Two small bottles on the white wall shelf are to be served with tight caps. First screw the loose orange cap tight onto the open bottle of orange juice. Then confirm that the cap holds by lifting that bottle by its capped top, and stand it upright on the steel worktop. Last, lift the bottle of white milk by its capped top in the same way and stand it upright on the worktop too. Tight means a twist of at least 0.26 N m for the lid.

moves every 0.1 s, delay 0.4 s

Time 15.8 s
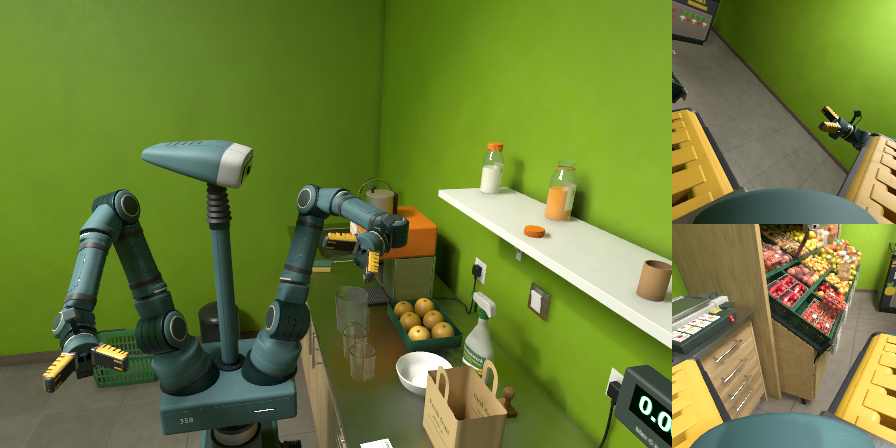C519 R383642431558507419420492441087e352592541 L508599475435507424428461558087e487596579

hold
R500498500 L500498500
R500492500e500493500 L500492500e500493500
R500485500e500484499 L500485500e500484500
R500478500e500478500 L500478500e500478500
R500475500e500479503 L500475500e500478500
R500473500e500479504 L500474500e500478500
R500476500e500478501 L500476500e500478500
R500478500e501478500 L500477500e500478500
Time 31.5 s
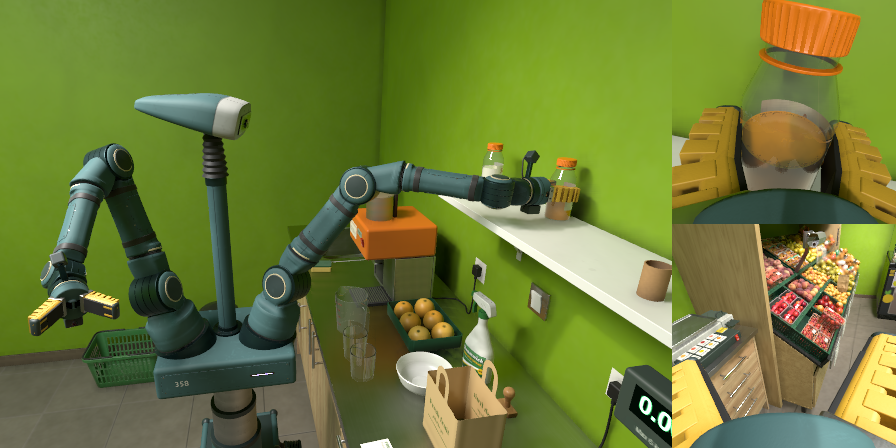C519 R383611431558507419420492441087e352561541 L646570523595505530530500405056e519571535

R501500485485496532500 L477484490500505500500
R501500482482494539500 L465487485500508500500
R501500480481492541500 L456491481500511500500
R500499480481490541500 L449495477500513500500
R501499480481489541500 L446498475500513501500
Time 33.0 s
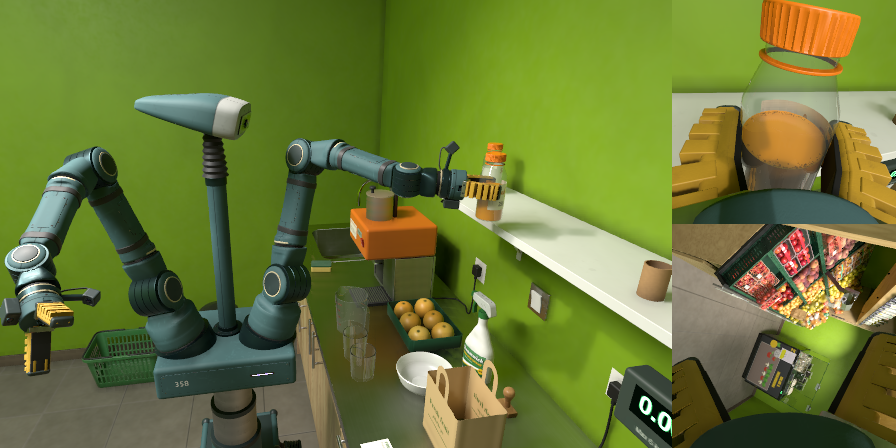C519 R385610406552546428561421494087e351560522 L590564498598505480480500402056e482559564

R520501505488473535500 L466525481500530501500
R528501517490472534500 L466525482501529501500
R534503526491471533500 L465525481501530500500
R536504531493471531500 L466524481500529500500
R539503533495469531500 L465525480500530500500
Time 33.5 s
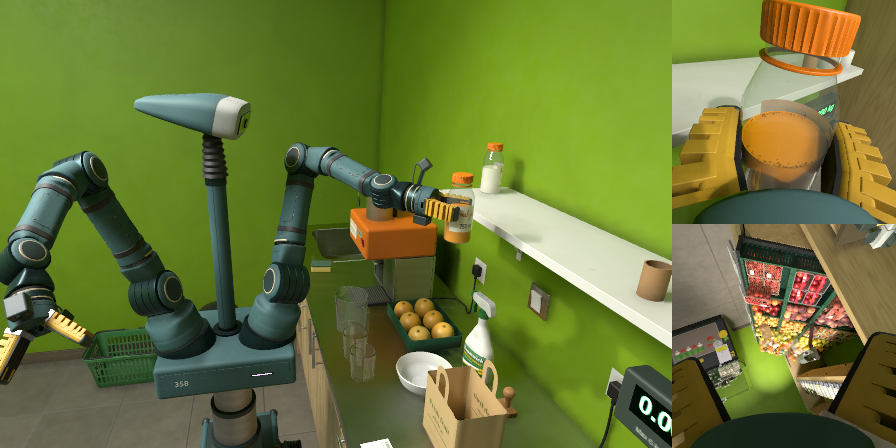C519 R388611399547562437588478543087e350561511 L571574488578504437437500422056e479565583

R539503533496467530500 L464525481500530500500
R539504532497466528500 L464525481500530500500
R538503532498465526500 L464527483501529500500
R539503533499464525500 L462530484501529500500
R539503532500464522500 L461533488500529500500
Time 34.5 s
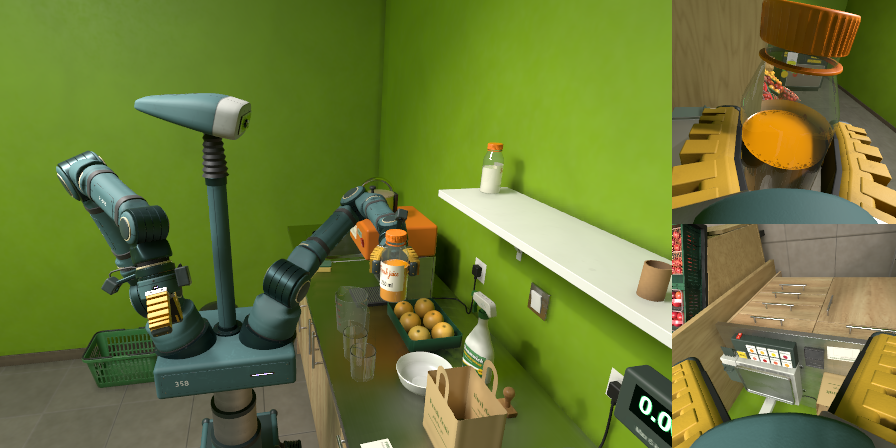C519 R428613431523592468473538589087e355560506 L532603471484505401401500517056e521605602

R540503532507458513500 L458540492500529500500
R539503530507459511500 L460539493500528500500
R538504527506458509483 L459539493500528499500
R538505522505455507500 L458539492500529499500
R538506516504454504500 L462537492501527499500e523521446
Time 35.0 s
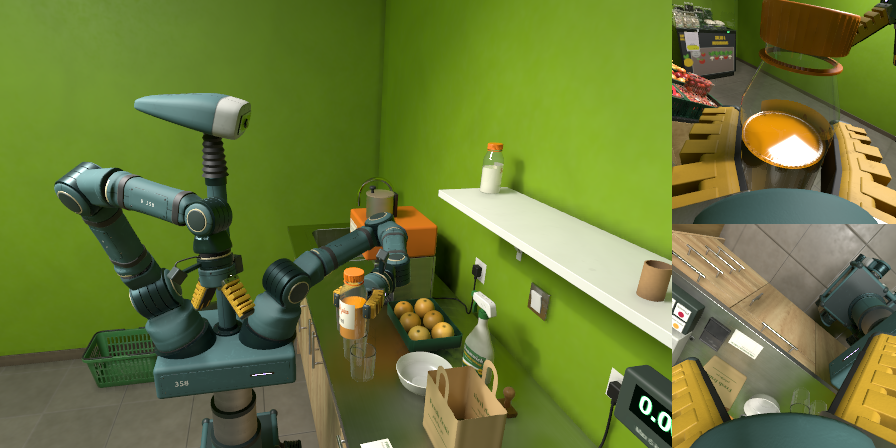C519 R449615448509599488412514546087e365563489 L510624467436505423423500564056e541623591

R539506512502452501500 L465533493501524499500e517519446
R537506509501454500500 L472526496500519499500
R533506508500458500500 L481517498500513500500
R525505506500467499500 L491509499500507500500
R516503504500478499500 L497503499
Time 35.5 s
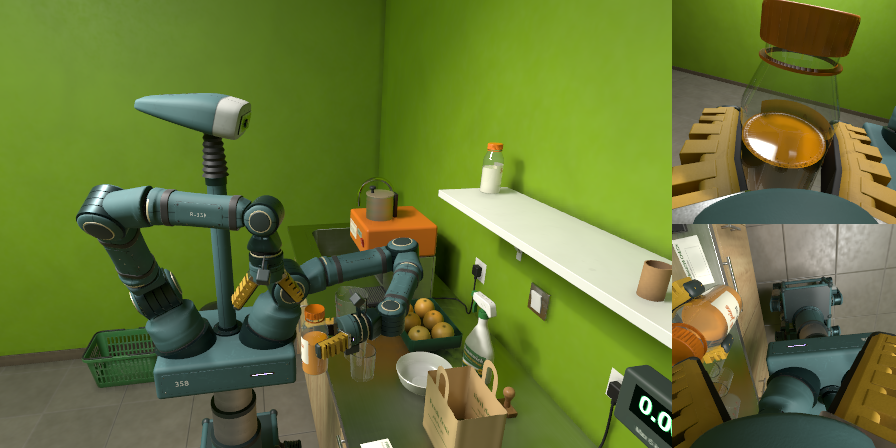C519 R469617459500600500405500468081e384571472 L489644463407505463463500593056e555635565

R508501502500488499500
hold
hold
R500500500
hold
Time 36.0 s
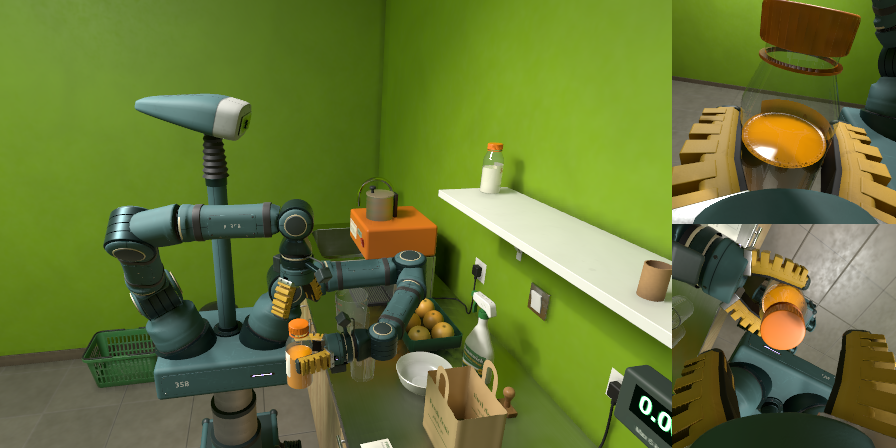C519 R483620462500600500440500420071e398580464 L482651462402505480480500598056e558640551

R500502500500500500490
R500505500
R499510500499500501500
R499516500
R499519500
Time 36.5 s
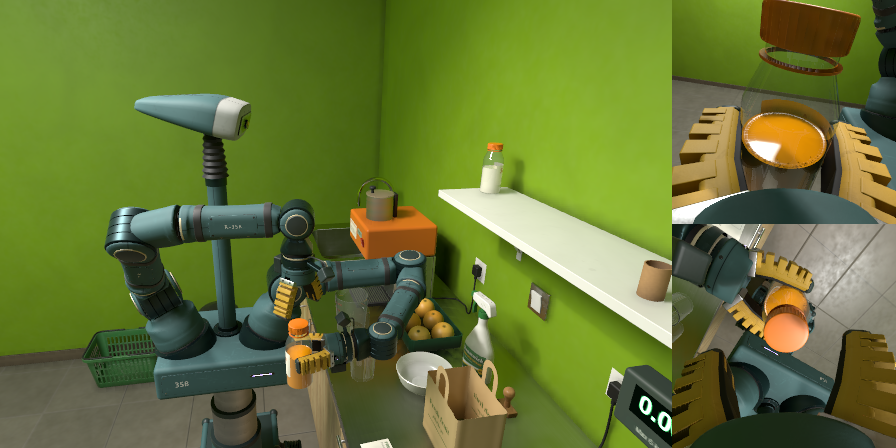C519 R483620462500600500442500419071e399581464 L482651462402505479479500598056e558639551

R499520499
R499518500
R499514500
R500509500
R500505500
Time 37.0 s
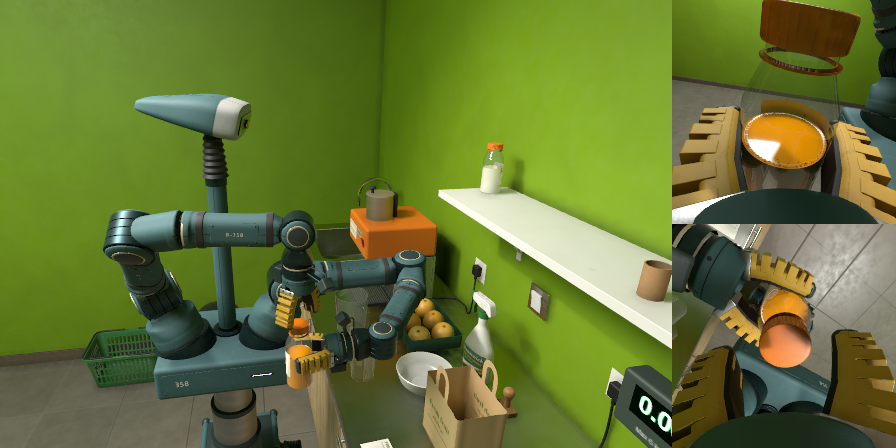C519 R483627462499600499442499419062e399582463 L482651462402505479479500598056e558639551

R500503500
hold
hold
hold
R500500501500500500460
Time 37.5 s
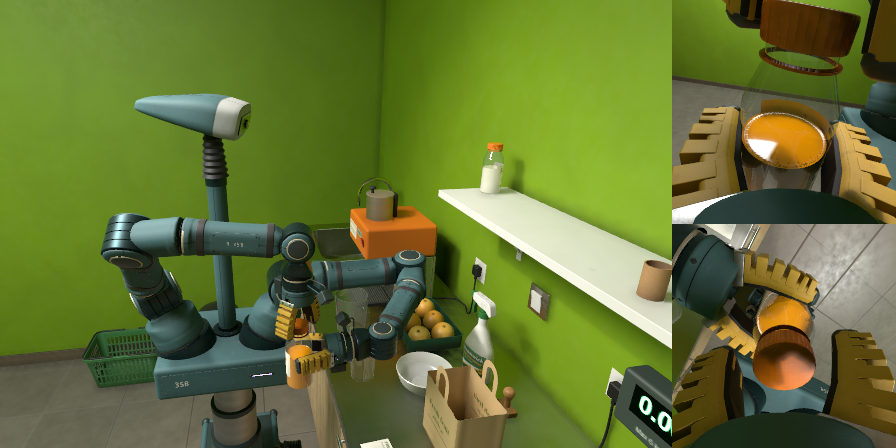C519 R483632462499600499442499419062e398583461 L482651462402505479479500598056e558639551

R500500501500500500460
R500500500500500500460
hold
R500500500500500500460
R500500500500500500490
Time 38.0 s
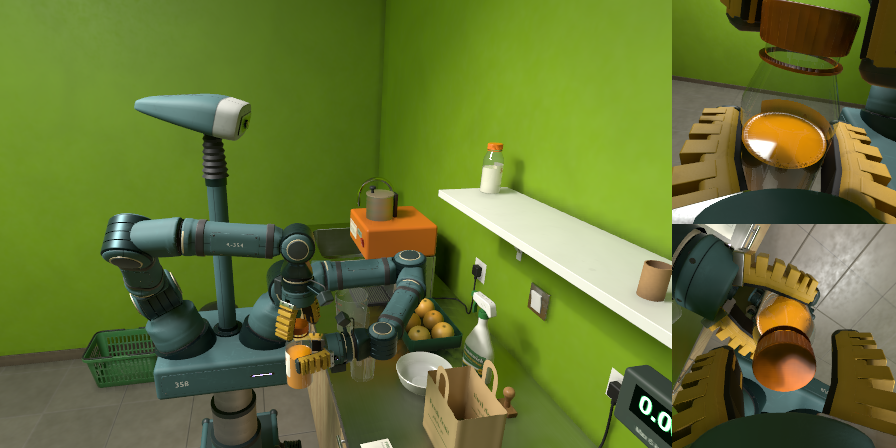C519 R483633462499600499442499419062e398583461 L482651462402505479479500598056e558639551

R500500500500508500490
R500500500500521499490
R500501500500535499500e499493506
R500501500500547500500
R500501500500555500500
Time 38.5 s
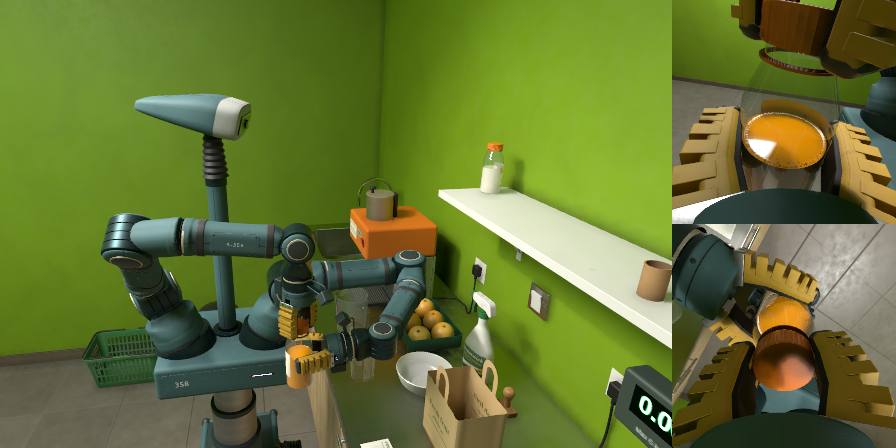C519 R483633462499600499441499419038e398583461 L482651462402505479479500598056e558640551

R500501501499556500500
R500500501499557500500
R500500500499557499500
R500501500500556499500
R500501500500556500500
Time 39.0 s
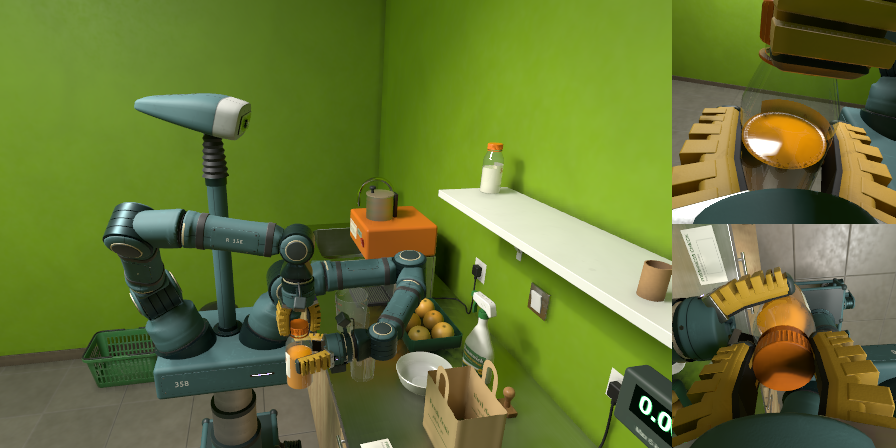C519 R483633462500600500402500482038e398579466 L482651462402505479479500598056e558639551

R500501500499557500500
R500501500499557500500
R500501500499556500500
R500501500500557500500
R500501500500556500500e504495510
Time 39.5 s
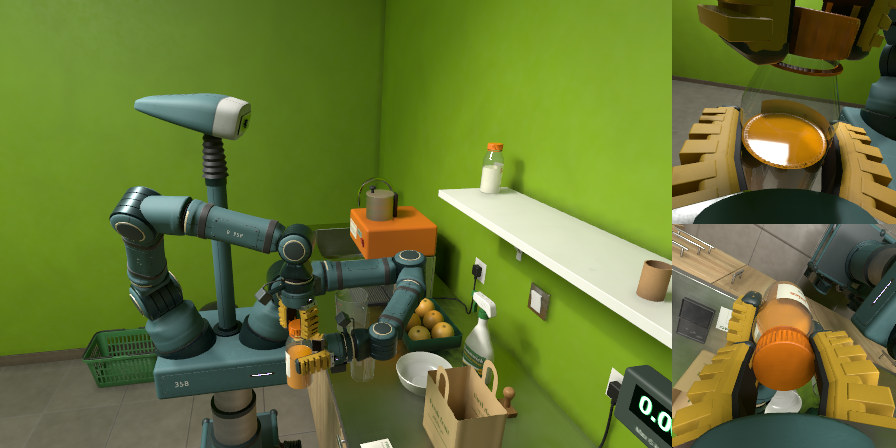C519 R483633462500600499434500575038e400573474 L482651462402505479479500598056e558639551

R500501500499557500500
R500501500499557500500
R500501500500556500500
R500501500500556500500
R500501500499558500500
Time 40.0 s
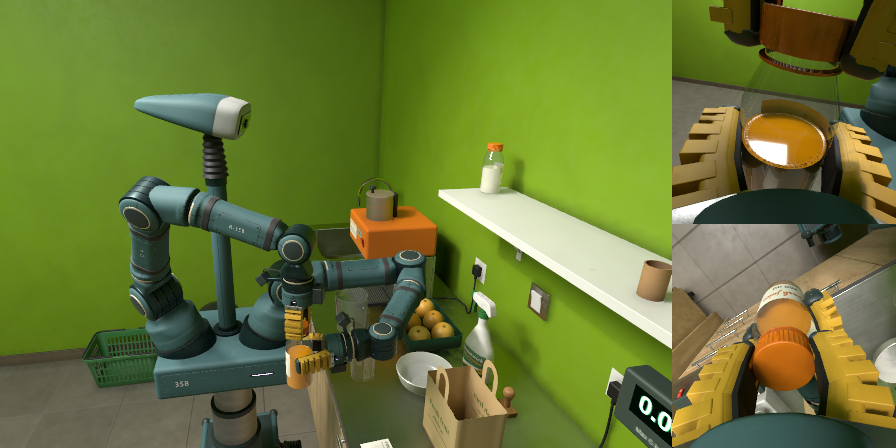C519 R483633462500600499530501595038e402569481 L482651462402505479479500598056e558640551

R500501500499555500500
R500501500500551500500
R500501500500545500500
R500501500500539500500
R500501500500532500500
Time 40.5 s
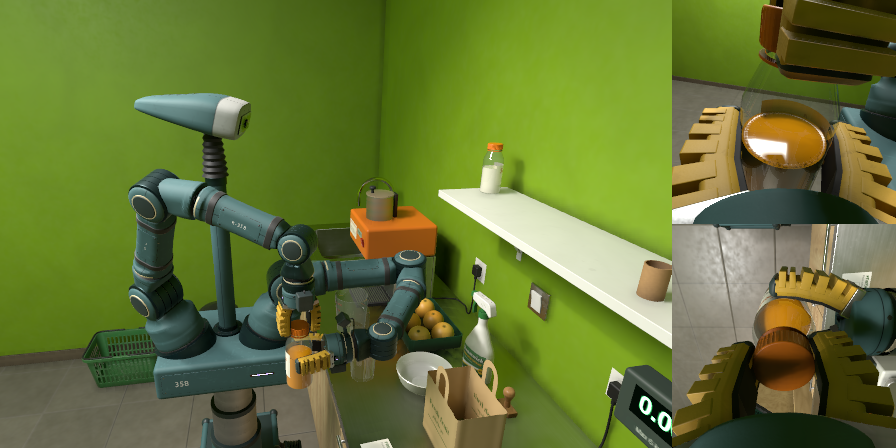C519 R483633462499600499597501524038e404566488 L482651462402505479479500598056e558640551

R500501500500526500500
R500501500500519500500
R500501500500514500500
R500501500500510500500
hold
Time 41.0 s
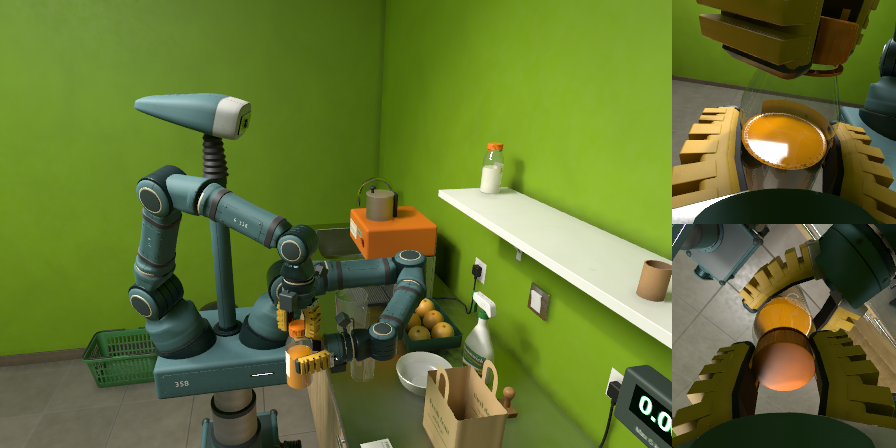C519 R483633462499600499590501456038e407565493 L482651462402505480480500598056e558639551

hold
hold
L500500500500498500521
hold
hold
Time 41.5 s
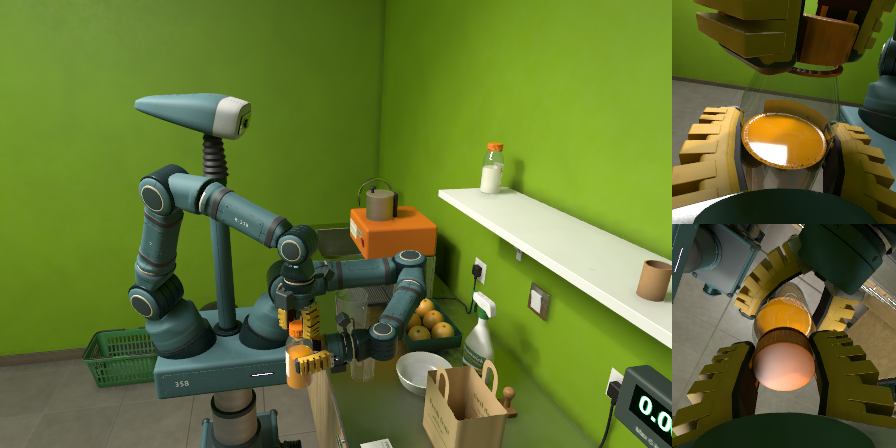C519 R483633462499600499581500441038e407565494 L482651462402505481481500598055e558639551

hold
hold
hold
R500497500 L503498501500499500508
R500494500501500499500 L507495502500497499500
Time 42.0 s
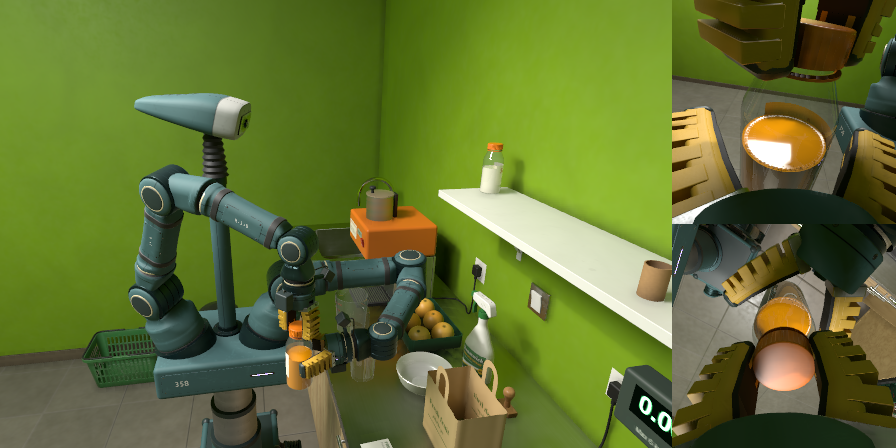C519 R483634462499600500580501440038e407565494 L482651462402505480480500598079e558639551

R500488500 L516490503500494499500
R499481501 L527484505500491499500
R500475501 L538478508501487498500e489483539
R500470501 L544473510501484498500
R500470500 L546470514501482498500
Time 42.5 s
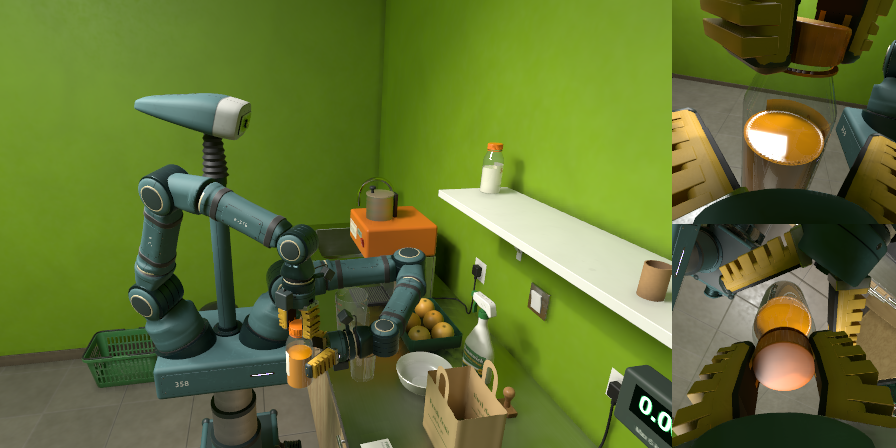C519 R483633462500600500580500440038e407565494 L484650463403506476476500597087e558638553

R500474500 L545469518501481498500
R501483501 L541468525502480497500e468476553
R503492502 L538467532502479497500
R507503504 L537465538502478498500
R512514507 L535466540502478498500
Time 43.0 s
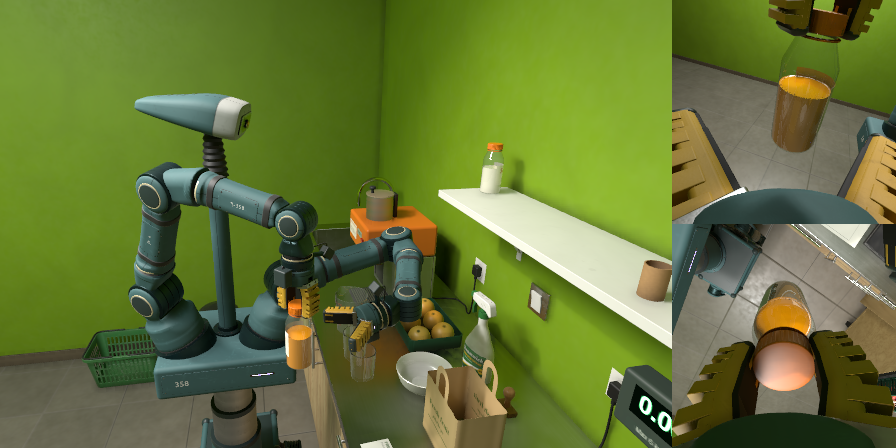C519 R483619462500600500580500440038e405564495 L505637468413510452451500587087e551628573

R518523509 L535465541502478498500e448483544
R523529511500499500500 L535466541502479499500
R527534513 L536465542502478499500
R527534514 L535466541503478499500
R526534514 L535465541503477499500e453482515
